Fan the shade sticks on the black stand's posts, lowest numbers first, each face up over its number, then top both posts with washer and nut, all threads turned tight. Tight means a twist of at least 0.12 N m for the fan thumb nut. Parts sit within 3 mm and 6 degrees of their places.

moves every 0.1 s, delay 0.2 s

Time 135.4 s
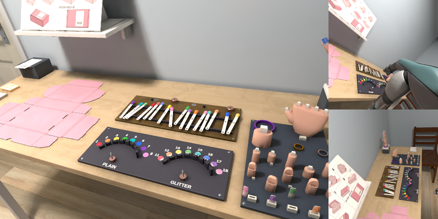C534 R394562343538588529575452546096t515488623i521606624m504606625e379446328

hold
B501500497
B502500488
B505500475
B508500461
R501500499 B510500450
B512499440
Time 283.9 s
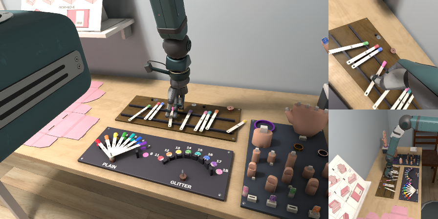C534 R504610404488584447522554581000t547547619i520545620m505540564e490471374

R500506500
R500507500t500501500
R500507500
hold
Rt500499500
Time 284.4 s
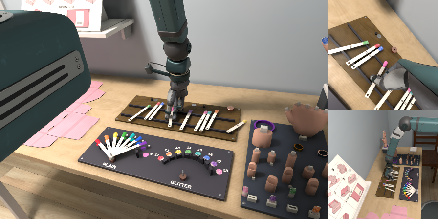C534 R503613404486583446523556580000t547547619i520545620m505540564e490474374

Rt500499500
R500500500
hold
Rt497501500
hold
Rt497500500
Rt497500501
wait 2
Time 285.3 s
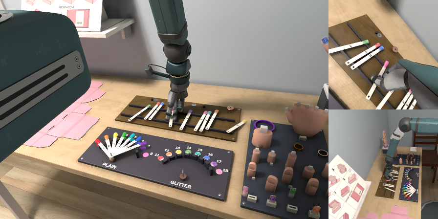C534 R503614404486583446523556580000t544547619i520545620m505540564e490474374

Rt498501500i500499500
hold
Rt498500500
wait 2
R500498500
R500496500
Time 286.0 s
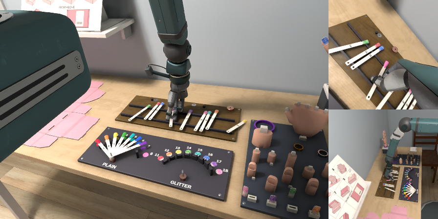C534 R503614404486583446523556580000t543546619i520545620m505540564e490474374

R500495500
R500494500
R500494500
R500493500
hold
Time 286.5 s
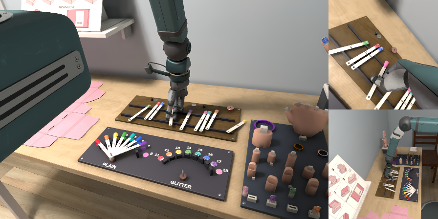C534 R503611404486583446523556580000t543546619i520545620m505540564e490472374

hold
hold
hold
R499489498500502500500
R497479495500505500500
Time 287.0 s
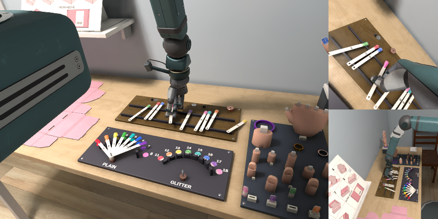C534 R503610404486583446523556580000t543546619i520545620m505540564e490471374

R493479489500510501500
R489487482500515501500
R488494480501518501500
R488498480501518501500
R487500480501518501500
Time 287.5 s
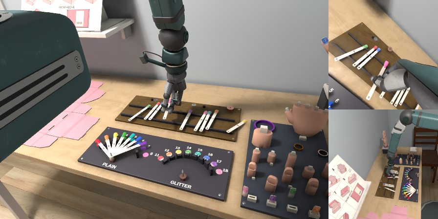C534 R499602398475583451538555574000t543546619i520545620m505540564e490461372

R486500479501518501500
R487500479501519501500
R487500479501519501500
R487500479501518501500
R486500479501518501500
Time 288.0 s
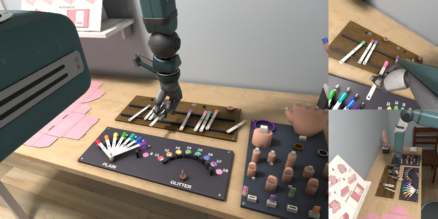C534 R491602388459584464560554559000t543546619i520545620m505540564e490457371

R486500479501518501500
R486500478501518501500
R486500478501518501500
R486500478501518501500
R485500478501518501500
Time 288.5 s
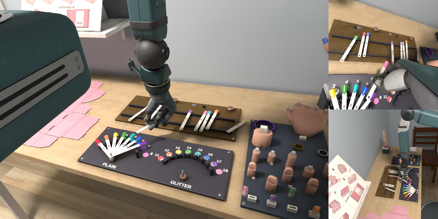C534 R483602376448584483576555535000t543546619i520545620m505540564e489455370

R485500478501518501500
R485500477501518502500
R485501477501518502500
R484502477501518502500
R484504478501517501500
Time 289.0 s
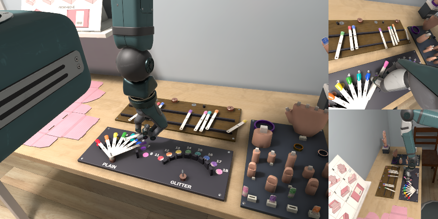C534 R476602366444583501582556513000t543546619i520545620m505540564e488456371

R488509483501513501500
R493512490501508501500
R497509496
hold
hold
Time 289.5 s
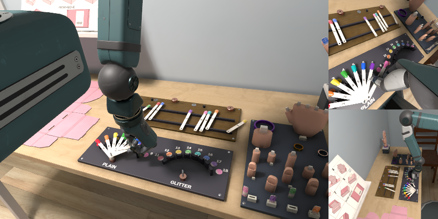C534 R471606360444582514582557497000t543546619i520545620m505540564e487463374

R501500500500500500500
R500500500
R496500500500498500500
R492500501500497500500
R490501502500496500500
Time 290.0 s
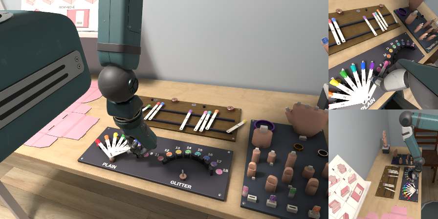C534 R470607360443582513582557499000t543546619i520545620m505540564e487464374

R490501502500496500500
R494502502
R498503501
R499503500
R499503499
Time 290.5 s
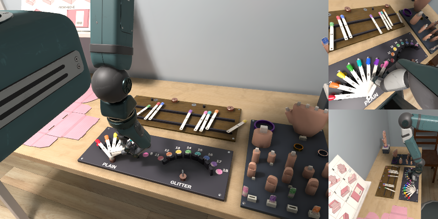C534 R466607360443581510582557502000t543546619i520545620m505540564e483465376

R500503500
hold
R500502500
R500502500
hold
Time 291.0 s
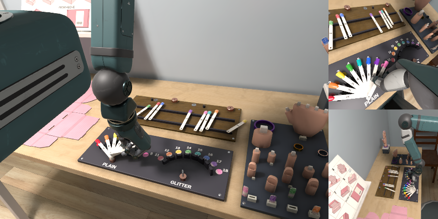C534 R466609360443581510582557502000t543546619i520545620m505540564e483466376

hold
hold
R500500499505500498500
R500500499508500497500
R500500498507501498500
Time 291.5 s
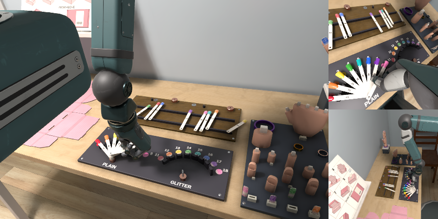C534 R466609360444582512583556503000t543546619i520545620m505540564e483467377

R500500498503501499500
hold
hold
Rt500499500i500501500
hold
Rt500501500
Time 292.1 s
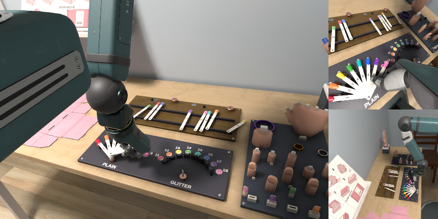C534 R466609360446582518584554506000t543546619i520545620m505540564e483470377

Rt500502500
hold
Rt500501500
Rt500499500
R501500500
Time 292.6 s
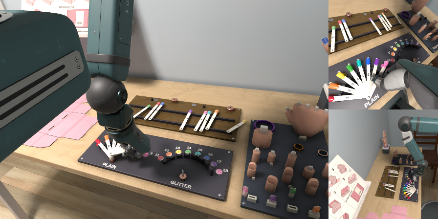C534 R466609360446582518584554506000t545546619i520545620m505540564e483470377

hold
hold
hold
Rt501500500i500499500
hold
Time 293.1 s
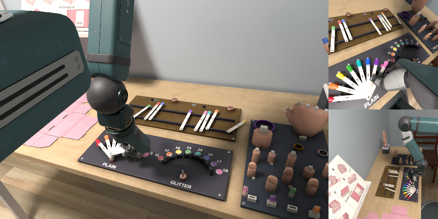C534 R467609360446582518584554506000t545545619i520545620m505540564e483470377

hold
hold
Rt504500499
R500500499i500501500
hold
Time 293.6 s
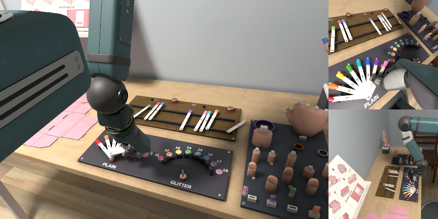C534 R467609360446582518584554506000t546545619i520545620m505540564e483470377

hold
hold
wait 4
R496497498494499502500
R492494495489498504500
R490493493488497505500
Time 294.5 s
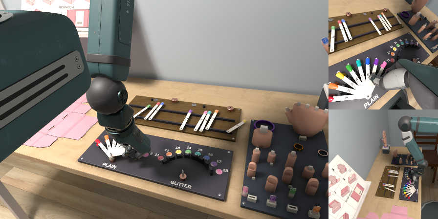C534 R466609359445582515583555505000t550545618i520545620m505540564e483469377

R491495491489497504500
R495501492493498503500
R499507495
R502507497499500500500
hold
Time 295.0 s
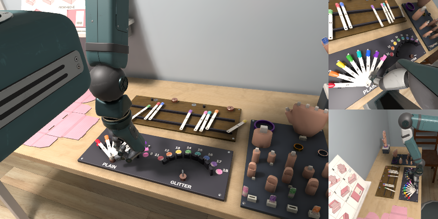C534 R462608355440580501580560499000t550545618i520545620m505540564e480465377

R500500500
R498500501t500502499
R498500499
R499500498t500502499
Rt500502498
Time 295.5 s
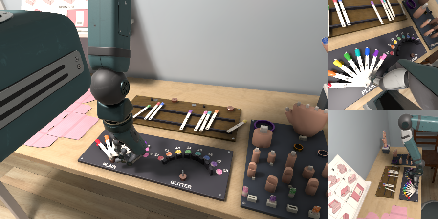C534 R462609355440580501580560499000t550545618i520545620m505540564e480466377

R501499501t500503498
R501496503t499504497
R500493505t500502499
R499493507t500498502
R498495509
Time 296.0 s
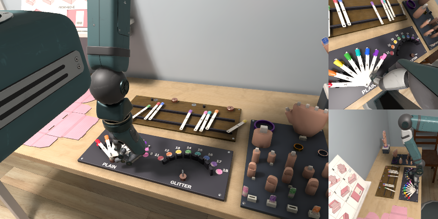C534 R463608355440580501580560499000t550549615i520545620m505540564e480464377

R499497507t500497502
hold
hold
R500500500
R500499501
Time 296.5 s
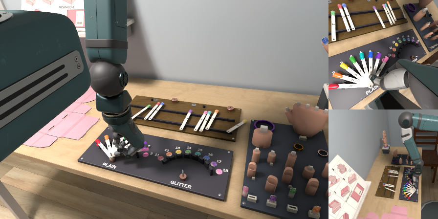C534 R462606358440580501580560499000t550546618i520545620m505540564e478462377

R503494507500497500500
R506489515501493500500
R511491526501488500500
R514496535501484499500
R515499538501482499500
